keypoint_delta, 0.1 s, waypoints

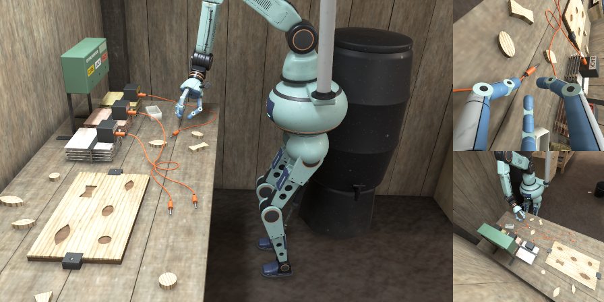R -145 648 1522, -25 65 -71, -93 -38 -2, 31, tips 0 -24 146, 20 12 147, -20 11 147. Base. Camera 1529, 2 47 88, 100 -3 0

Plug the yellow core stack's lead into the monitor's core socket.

R491511479489497501509505501t500503500i495497498m506497498 B499500500
